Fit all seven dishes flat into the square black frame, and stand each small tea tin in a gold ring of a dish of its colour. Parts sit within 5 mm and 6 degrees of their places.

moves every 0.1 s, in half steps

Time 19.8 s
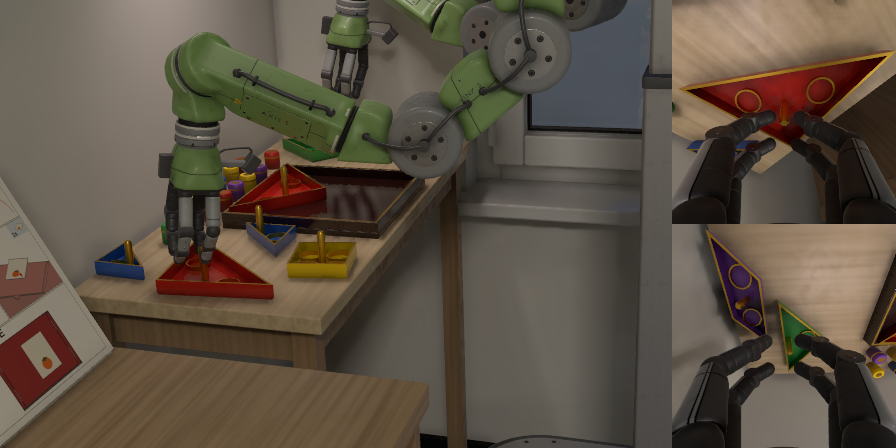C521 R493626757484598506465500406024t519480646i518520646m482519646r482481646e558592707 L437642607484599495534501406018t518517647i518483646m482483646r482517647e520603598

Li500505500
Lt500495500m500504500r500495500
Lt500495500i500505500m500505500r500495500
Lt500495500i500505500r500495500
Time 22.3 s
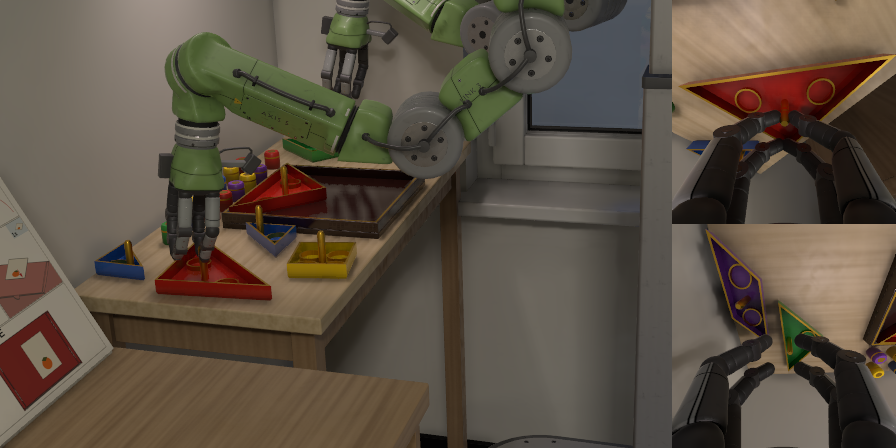C521 R493626757484598506465500406024t519480646i518520646m482519646r482481646e558592707 L437642607484599495534501406005t518511647i518489646m482494646r482505646e520603598

L502460501499502502500
L503442503499506502500t500488494i500517492m500515492r500485492
L506434508500512500500t500486494i500519492m500516492r500483492
L516442527500530500500t500484492i500522489m500519489r500480489
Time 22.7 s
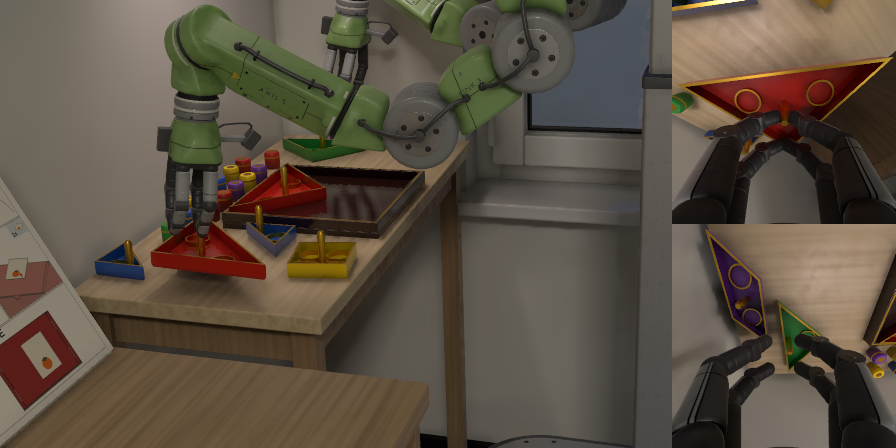C521 R493626757484598506465500406024t519480646i518520646m482519646r482481646e558592707 L438633607483598495531500405005t518511646i518489646m482494646r482505646e519599599

L528458548500550500500t500482491i500525487m500522487r500477487
L536474560498562499500t500481490i500528484m500525485r500474484
L537482564498566499500t500479489i500531482m500527483r500472482
L537488561501568498500t500478488i500532481m500529482r500471481
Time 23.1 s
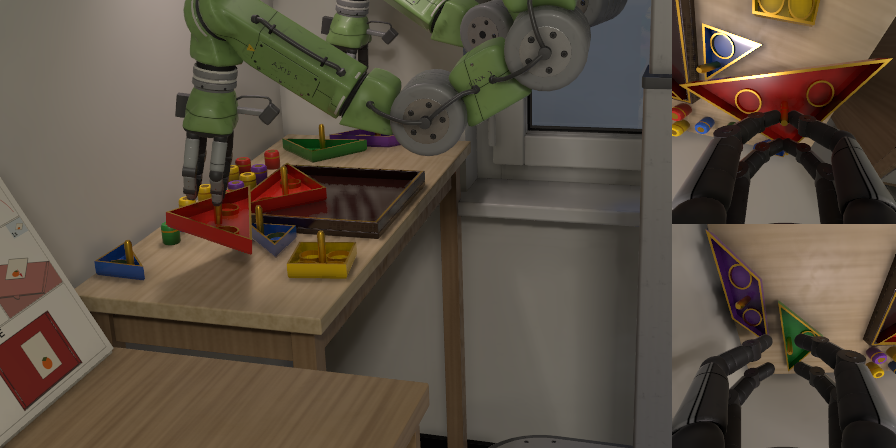C521 R493626757484598506465500406024t519480646i518520646m482519646r482481646e558592707 L444624620482598501487499401004t518510646i518490646m482494645r482504646e523596601

L537492558501568498500
L538496557501570498500
L538496557500572500500
L540496555500572500500
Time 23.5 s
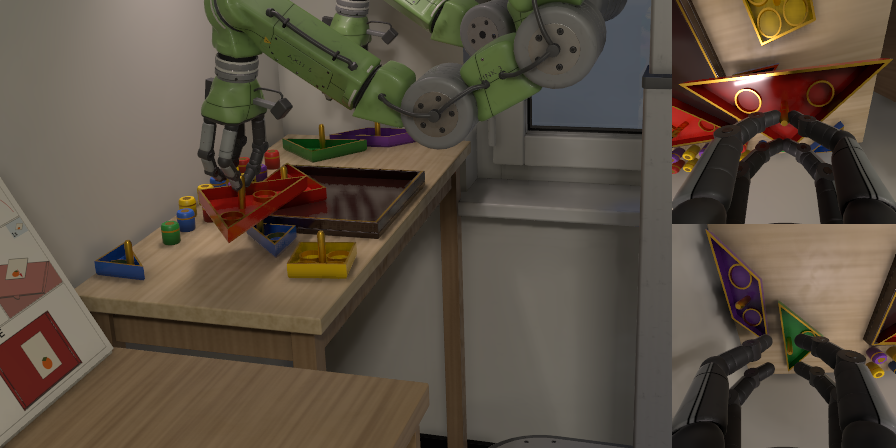C521 R493626757484598506465500406024t519480646i518520646m482519646r482481646e558592707 L452623633486598510439499420004t518510646i518490646m482495645r482504646e527595602

L541496554501572498500
L541498554501574498500
L542498555500574500500
L544498553500574500500
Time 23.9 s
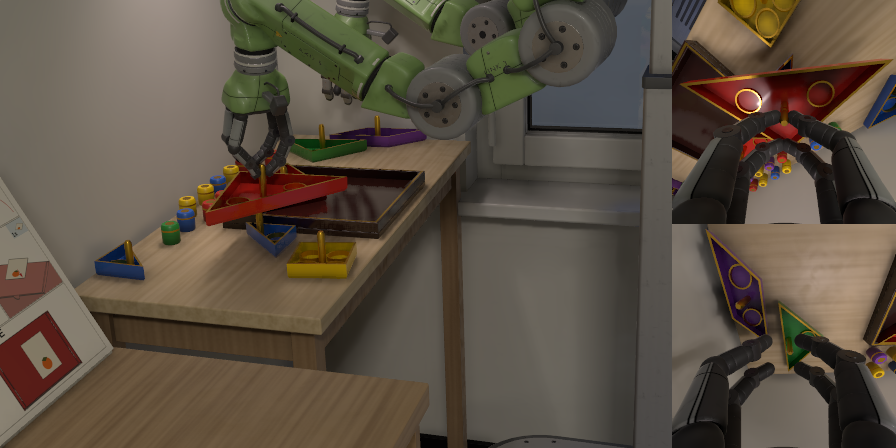C521 R493626757484598506465500406024t519480646i518520646m482519646r482481646e558592707 L461623645493599516407499463004t518510646i518490646m482495645r482504646e529592603

L545498552501574498500
L543498551501570498500
L543498551500566500500
L543500551502562501500
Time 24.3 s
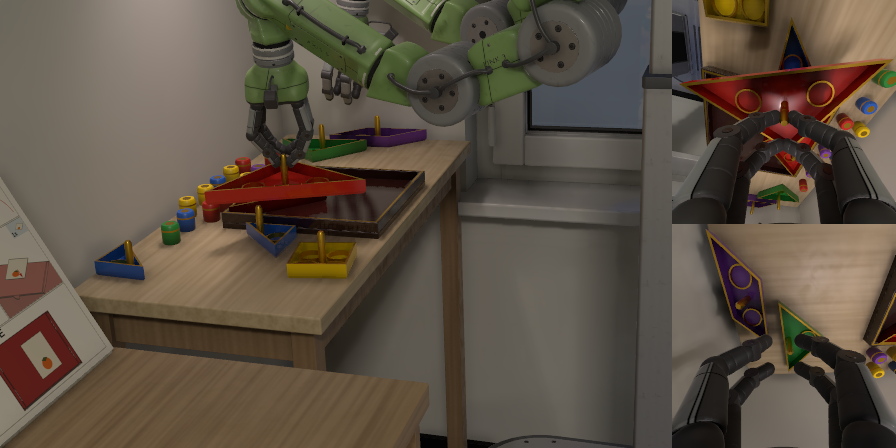C521 R493626757484598506465500406024t519480646i518520646m482519646r482481646e558592707 L471623656502599517401500515004t518510646i518490646m482495645r482504646e530589606

L543502551503558500500
L540510545501550498500
L532520536500538500500
L518532518500520500500
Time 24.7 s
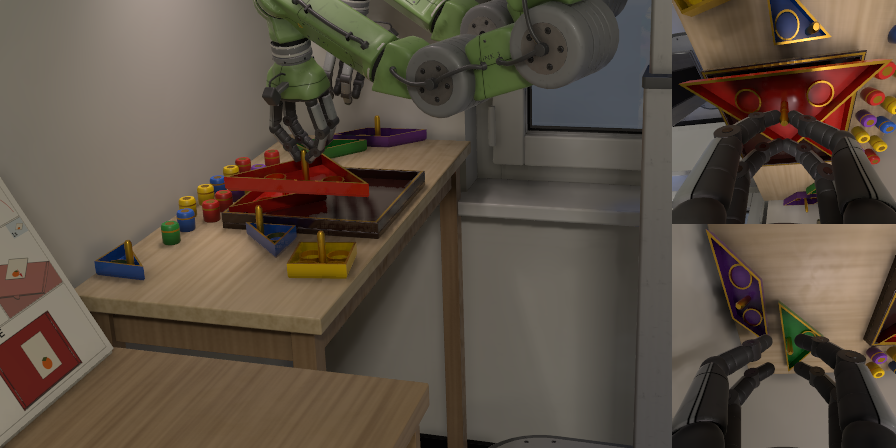C521 R493626757484598506465500406024t519480646i518520646m482519646r482481646e558592707 L479626666509599515413500550004t518510646i518490646m482495645r482504646e530588609

L506536505
R503498497 L501524498
L500506497502500501500
hold
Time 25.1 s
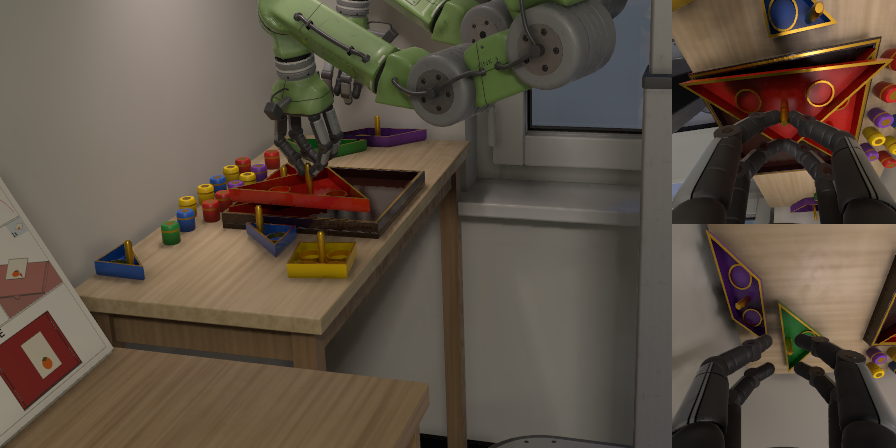C521 R493626757484598506465500406024t519480646i518520646m482519646r482481646e559592707 L480631667509598515415500553004t518510646i518490646m482495645r482504646e531590609

hold
hold
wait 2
L501498496
hold
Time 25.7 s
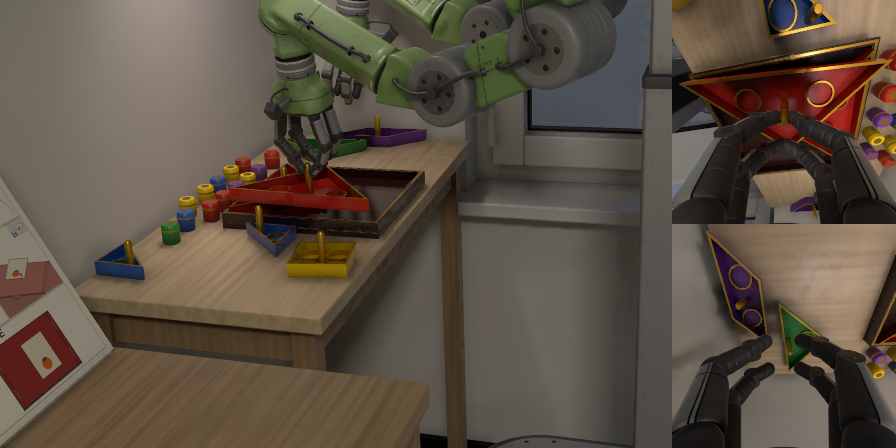C521 R493626757484598506465500406024t519480646i518520646m482519646r482481646e559592707 L480631667509598515415500552004t518510646i518490646m482495645r482504646e531590609

hold
hold
L503504497495494503500
L503508497490488505500
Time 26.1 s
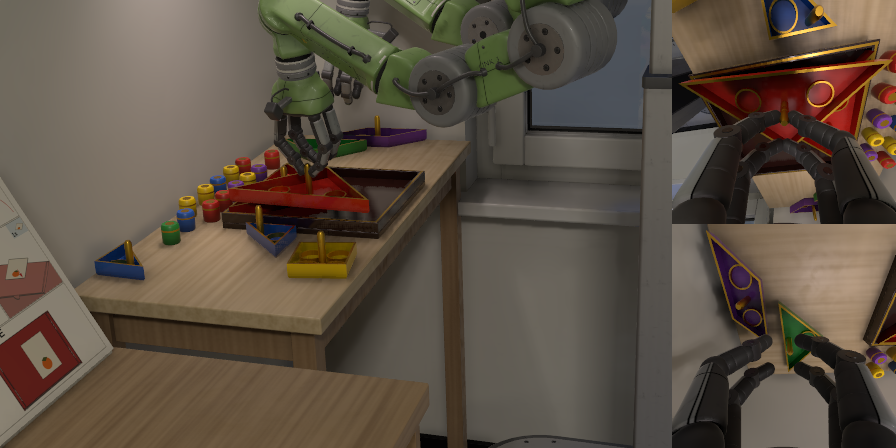C521 R493626757484598506465500406024t519480646i518520646m482519646r482481646e559592707 L480632666508599514414500551004t518510646i518490646m482495645r482504646e531591609

L504510498
L503510500497496500500
L501514498e499502502
L501518498500500500500e501502498
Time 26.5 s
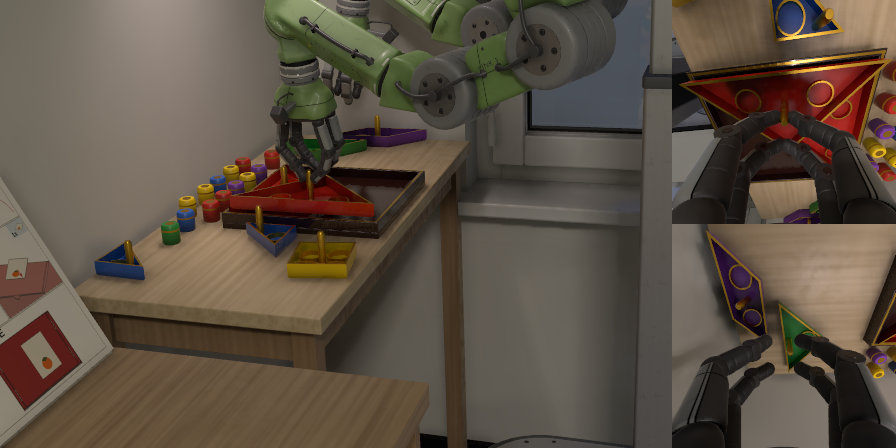C521 R493626757484598506465500406024t519480646i518520646m482519646r482481646e559592707 L480634666506599511412501547004t518510646i518490646m482495645r482504646e531591610

L501520496
L502520494
L500514494
L500508497
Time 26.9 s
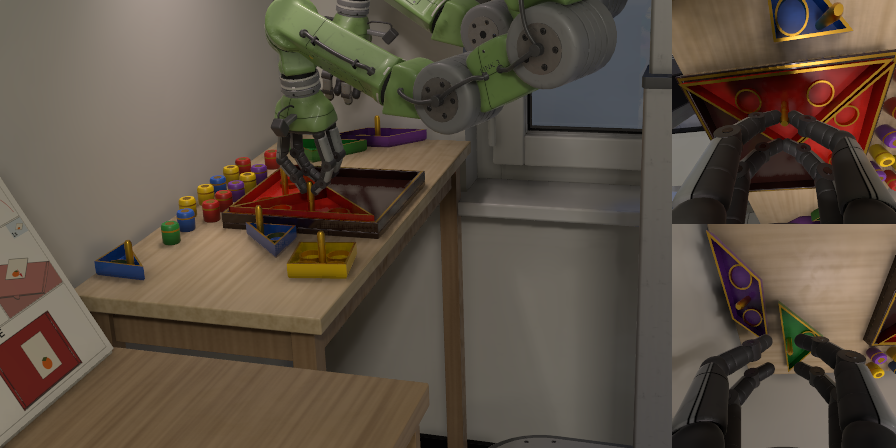C521 R493626757484598506465500406024t519480646i518520646m482519646r482481646e559592707 L480639666506599511412501547004t518510646i518490646m482495645r482504646e532593609

L501502498
hold
hold
R478508505497512495500 L501500498t500488495i500517492m500515492r500484492
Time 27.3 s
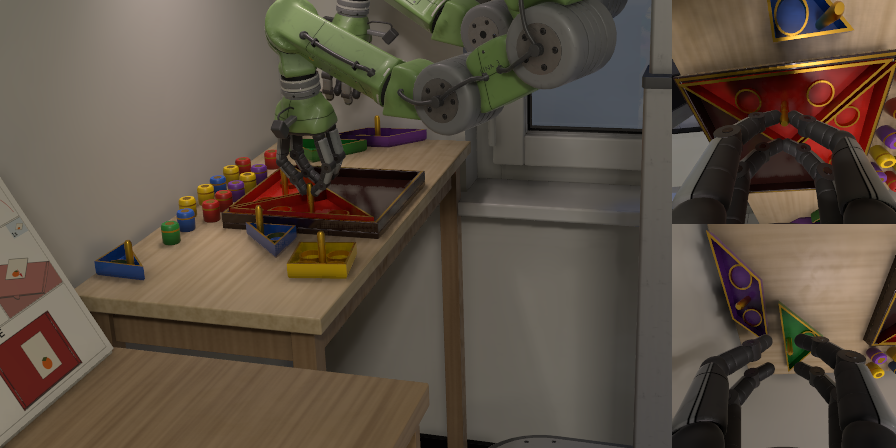C521 R492626758484599506464500407024t519480646i518520646m482519646r482481646e559592707 L480639666506599511412500547004t518510646i518490646m482494645r482504646e532593609

R456518512492526488500 L501502498t500501500i500501500m500501500r500499500
R444524515489534485500 Li500499500m500499500r500501500
R444528515490536484500 Lt500502500i500499500m500499500r500502500
R456528512493534486500 Li500499499m500499499r500502499
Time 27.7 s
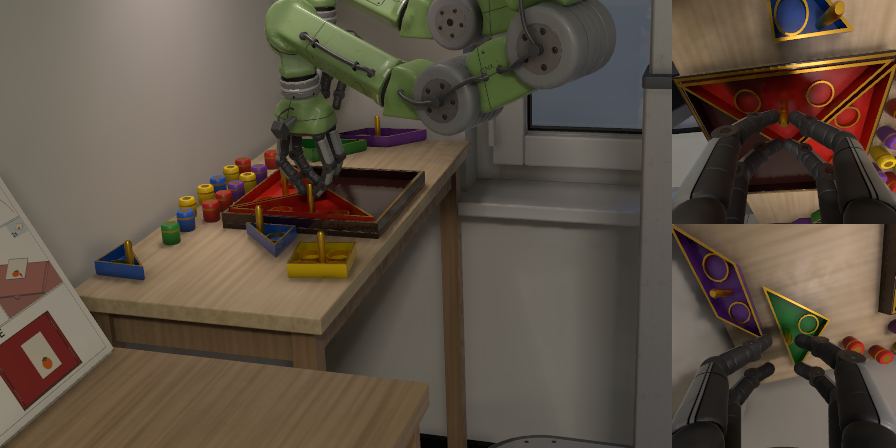C521 R483632761495600501445499417024t519480646i518520646m482519646r482481646e546587715 L480640666506599511412500547009t518512647i518487647m482492646r482506646e532593609

R468526507498526490500 Lt500503500i500498500m500498500
R485516503500514494500 L503498497t500508500i500492500m500490500r500511500
L503496497t500507500i500491500m500489501r500512501
L503488497i500494500
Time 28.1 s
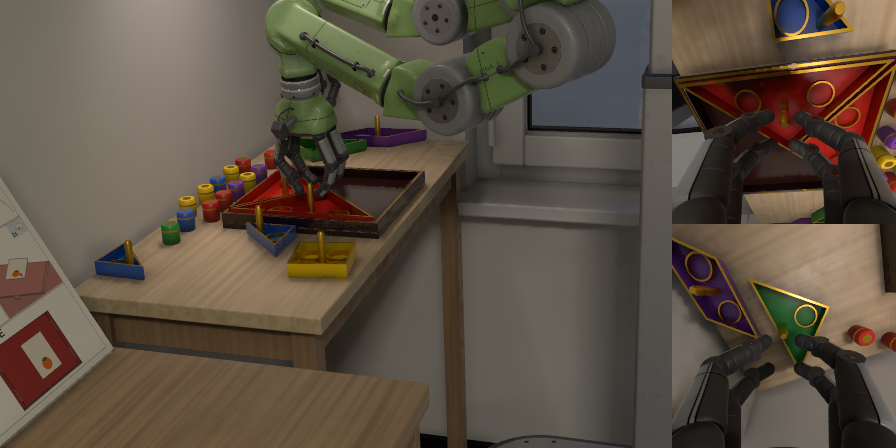C521 R478636762501600500435500424024t519480646i518520646m482519646r482481646e540585718 L480639666506599511412500547023t518519647i518480647m482484646r482516646e532593609

L500478497i500498500
L488470490500490500500
L474466481500478500500i500501500m500499500r500501500
L458468469502462501500m500499500r500501500
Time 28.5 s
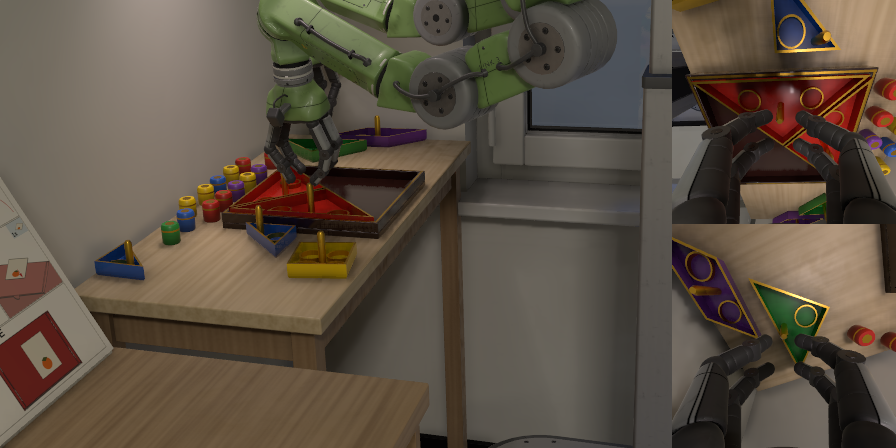C521 R478636762501600500435500424024t519480646i518520646m482519646r482481646e540585717 L477634664505599511409500541024t518520647i518479647m482481647r482519647e531591609

L444474457502448501500
L435478452503438500500
L434480451504436501500
L437480451504440501500
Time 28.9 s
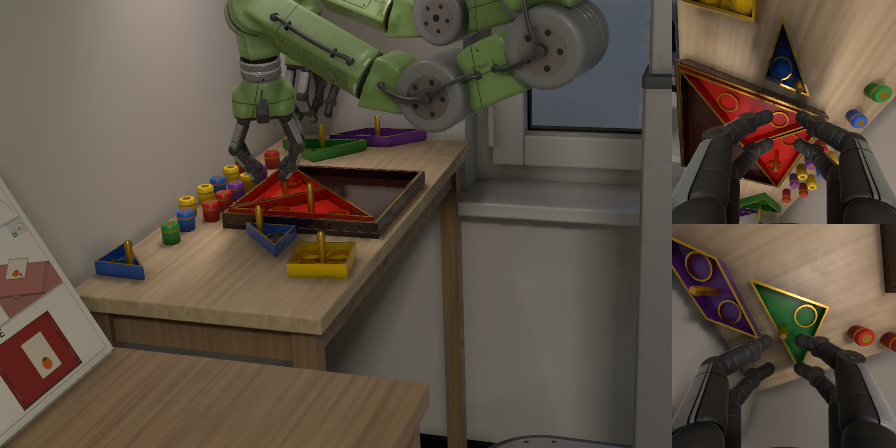C521 R478636762501600500435500424024t519480646i518520646m482519646r482481646e540585717 L462629654499599515400500493024t518520647i518480647m482480647r482520647e527591607

L444482455504450501500
L456484465503464500500
L471490475502478501500
L485494487502490501500
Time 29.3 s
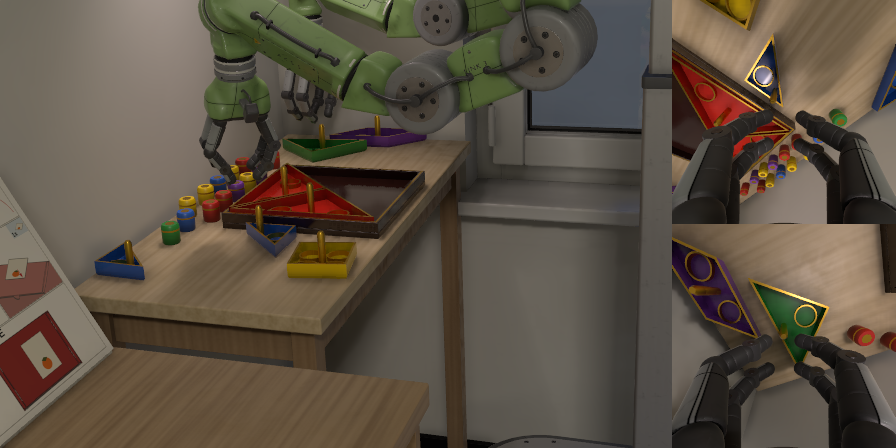C521 R478636762501600500435500424024t519480646i518520646m482519646r482481646e540585717 L454626648495598517404500471024t518520647i518480647m482480647r482520647e522591606

L497498495
hold
hold
R501514498t500502500i500497500m500498500r500502500
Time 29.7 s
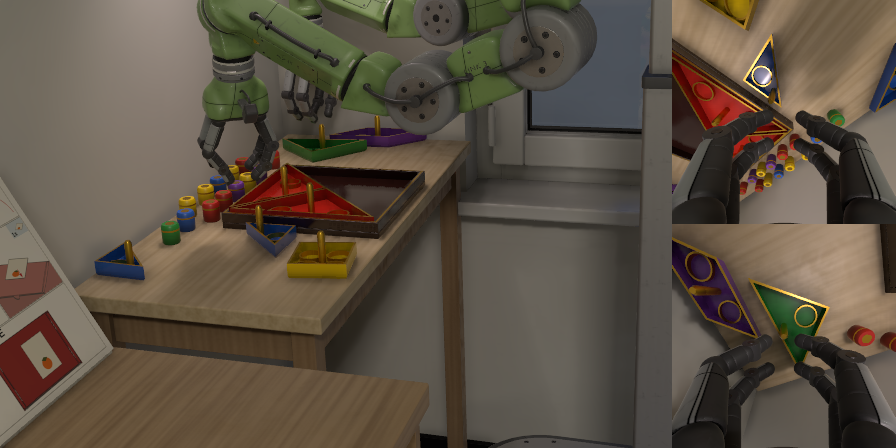C521 R478636762500600500435500424024t519480646i518520646m482519646r482481646e540585717 L453626647495598517405500469024t518520647i518480647m482480647r482520647e522591606

R500528500t500503499i500495499m500496499r500504499
R498530499500500503500t500510497i500485495m500486495r500514495
R501524498t500502499i500497499m500498499r500502499
R503514497t500508497i500488495m500489496r500511496 L501498498
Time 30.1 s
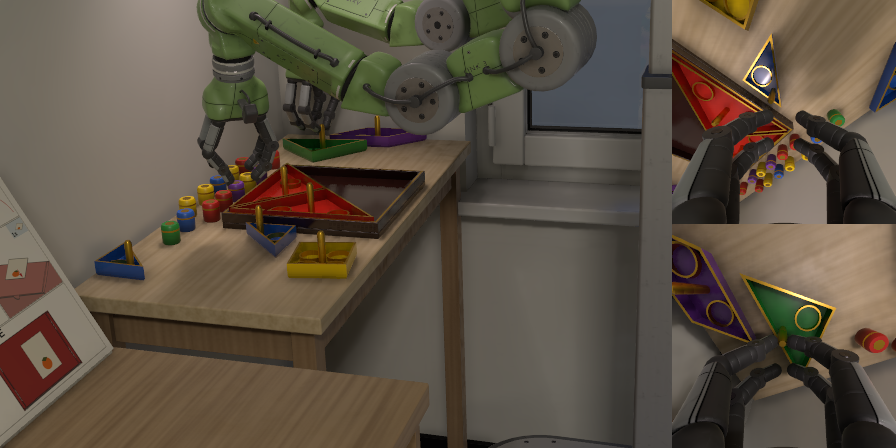C521 R478642762500600500435500424010t519486645i518512644m482512644r482488644e541588717 L453626647495598517405500470024t518520647i518480647m482480647r482520647e522591606

R501506498500500500500t500496502i500507503m500506503r500494503
R501502498i500507503
Rt500495503i500510504
Rt500498501i500504501
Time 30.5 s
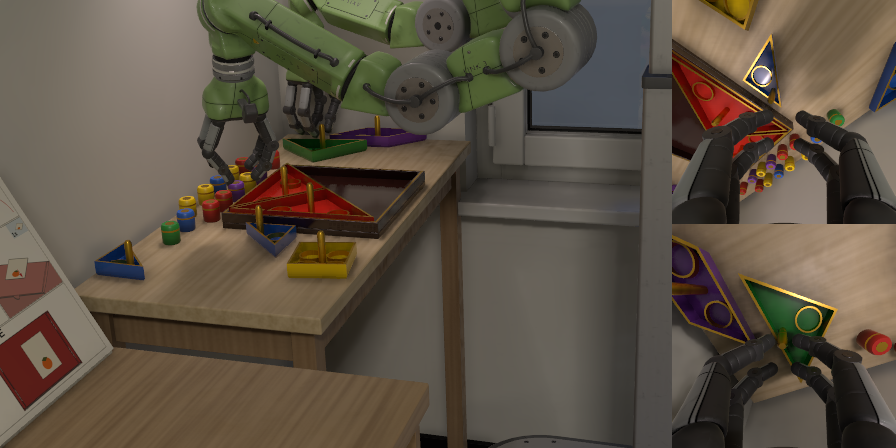C521 R478643762500600500435500424020t519482647i518518647m482516646r482484646e541589717 L453626647495598517405500470024t518520647i518480647m482480647r482520647e522591606

Ri500501500
Rt500504499i500495499m500498500r500502500
Rt500506499i500494499m500496500r500504500
Rt500505500i500494500
Rt500504500i500495500m500496500r500504500
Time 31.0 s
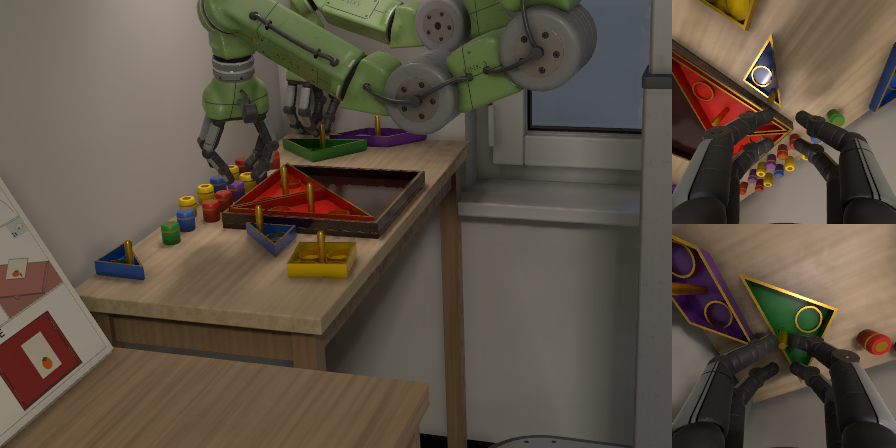C521 R478643762500600500435500424011t519487646i518514646m482514646r482486646e541589717 L453626647495598517405500470024t518520647i518480647m482480647r482520647e522591606

Rt500498500i500495500m500496500r500504500
Ri500497500m500496500r500504500
Ri500500499m500495500r500505500
Rm500495500r500505500
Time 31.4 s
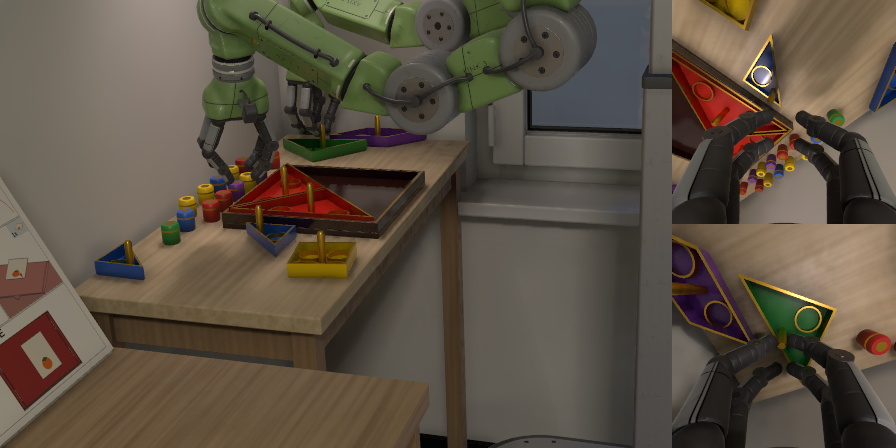C521 R478643762500600500435500424010t519485646i518511647m482509646r482491646e541589717 L453626647495598517405500470024t518520647i518480647m482480647r482520647e522591606

Ri500501500m500495500r500505500
Rt500503499i500494498m500495498r500505498
Rt500512495i500481492m500484491r500516491
Rt500504501i500496501m500497500r500503500
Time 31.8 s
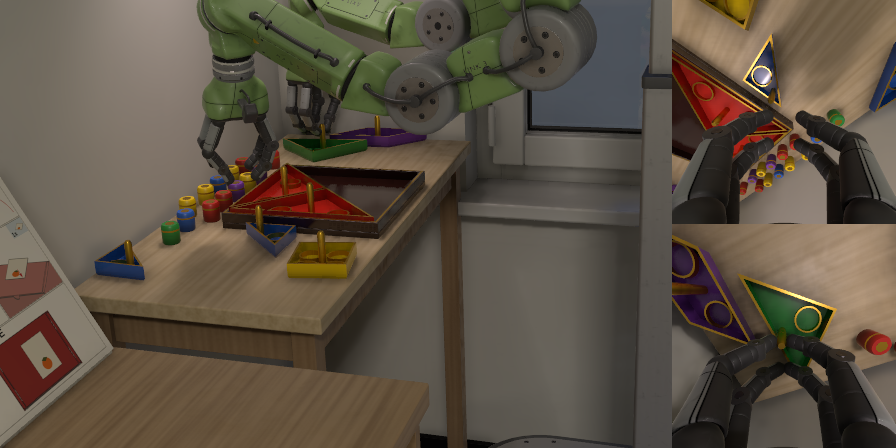C521 R478643762500600500435500424007t519486646i518509646m482506646r482494646e541589717 L453626647495598517405500470024t518520647i518480647m482480647r482520647e522591606

Rt500504499i500494498m500492497r500508497
Rt500512494i500483491m500480490r500520490
Rt500521488i500471481m500469480r500531480
Rm500469480r500531480
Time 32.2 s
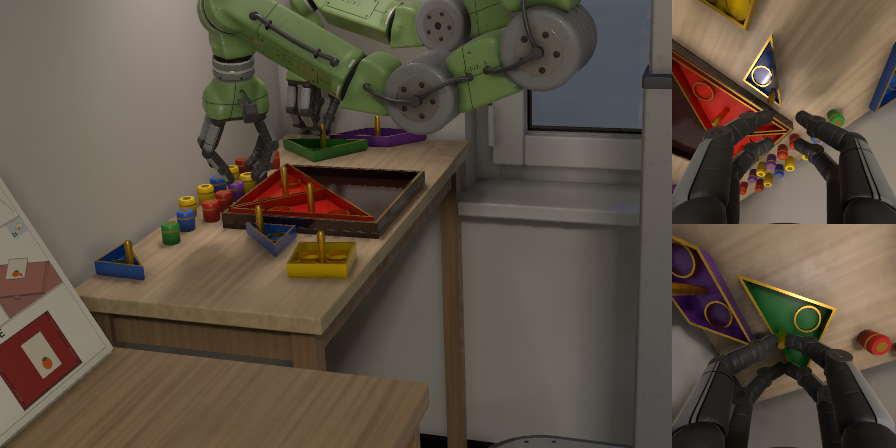C521 R478643762500600500435500424005t519487646i518508646m482505646r482495646e541589717 L453626647495598517405500470024t518520647i518480647m482480647r482520647e522591606

Rt500521490i500471483m500469480r500531480
Ri500472483
hold
Rt500521489
hold
R501494498
R501480496500494500500
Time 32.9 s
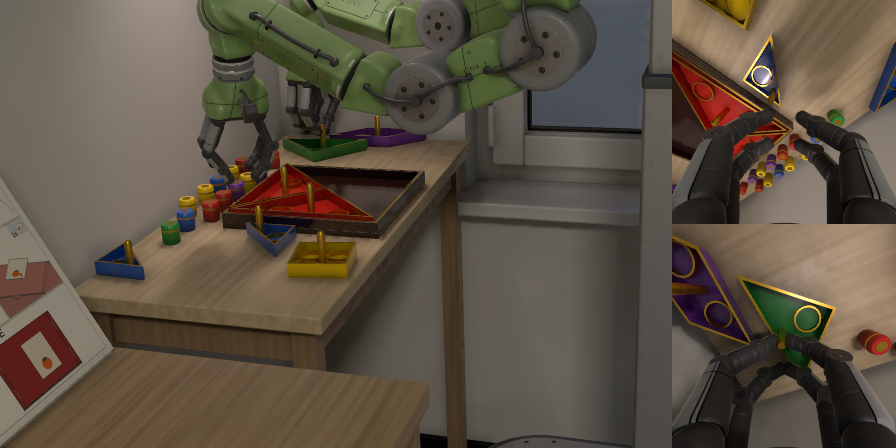C521 R478643762500600500435500424004t519488646i518508645m482505646r482495646e541589717 L453626647495598517405500470024t518520647i518480647m482480647r482520647e522591606

R503466490500484500500
R509458471500472500500
R513458451500460500500
R518468433500450500500
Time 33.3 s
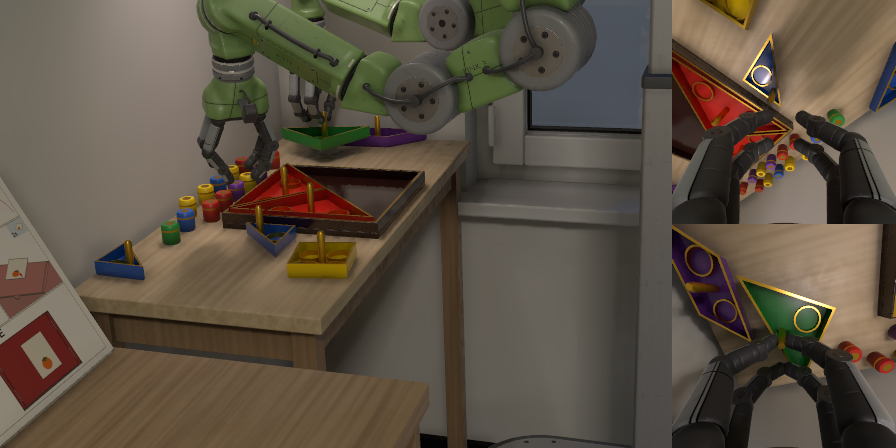C521 R479636758499600500447500415004t519488646i518508646m482505646r482495646e543587714 L453626647495598517405500470024t518520647i518480647m482480647r482520647e522591606

R521480426501442498500
R524490420500436497500
R525494416498430499500
R526496417498428499500
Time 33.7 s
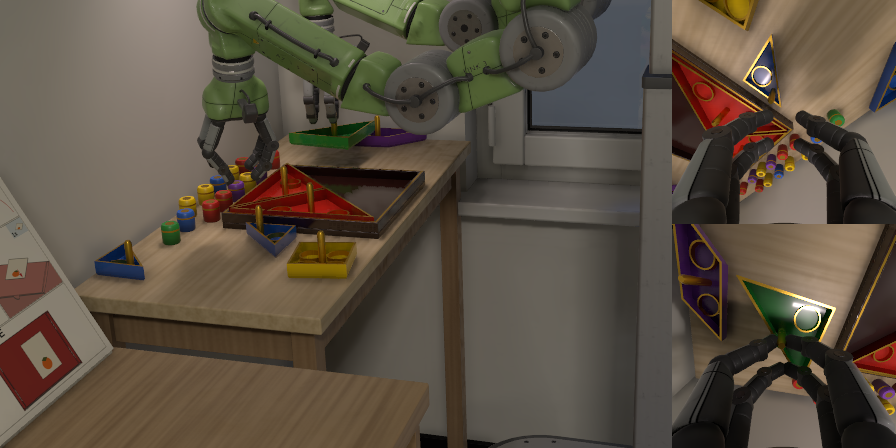C521 R484632740500600500495500400004t519488646i518508646m482505646r482495646e550588704 L453626647495598517405500470024t518520647i518480647m482480647r482520647e522591606

R528498419498426499500
R531498418498426499500
R531500418500426500500
R532500420500426500500
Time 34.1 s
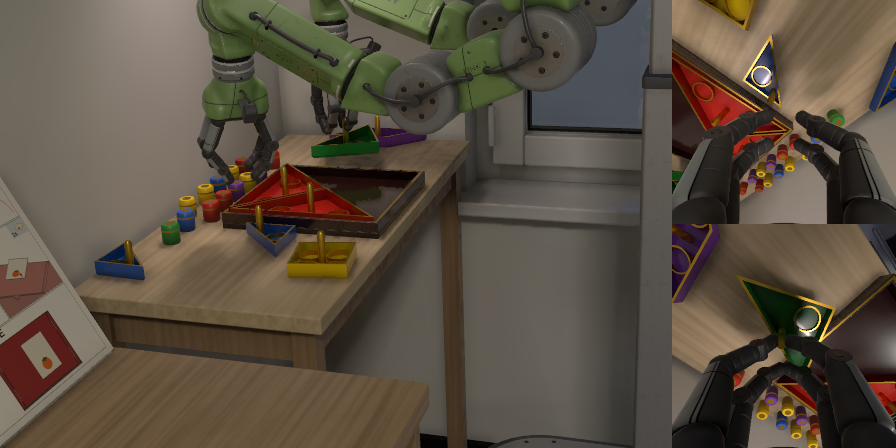C521 R490632722499600501548501412004t519488646i518508646m482505646r482495646e560588695 L453626647495598517405500470024t518520647i518480647m482480647r482520647e522591606

R534500421498428499500
R534500424498430499500
R534498424498432499500
R534498427498434499500
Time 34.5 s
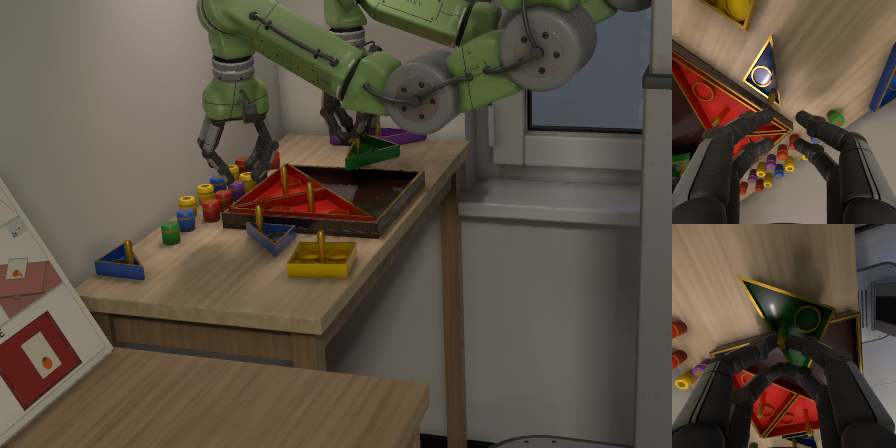C521 R496632708500600501582501443004t519488646i518508645m482505646r482495646e570587689 L453626647495598517405500470024t518520647i518480647m482480647r482520647e522591606

R536500428498438499500e537506484
R533500431500446500500e533510489
R529500438500456500500e528504492
R524498447498464499500e521504494 Le500496500
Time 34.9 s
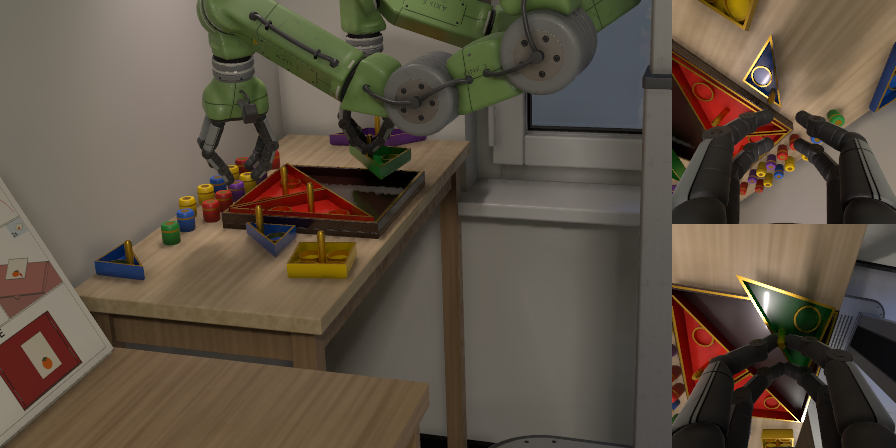C521 R503632691499600501599501487004t519488646i518508645m482505646r482495646e578588686 L453626647495598517405500470024t518520647i518480647m482480647r482520647e522592606

R521498457498474499500
R512498476498486499500
hold
hold
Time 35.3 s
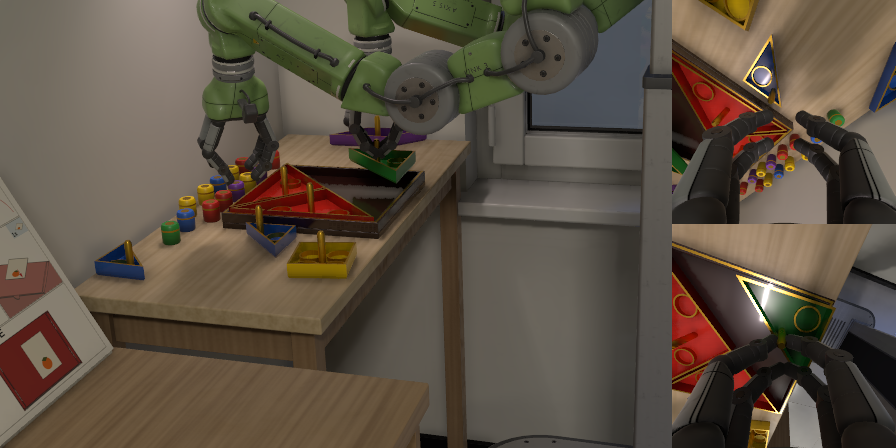C521 R506632685500600500600500500004t519488646i518508645m482505646r482495646e580589686 L453626647495598517405500470024t518520647i518480647m482480647r482520647e522591606

hold
R501504498501502498500
R501510498504504498500
R501512498
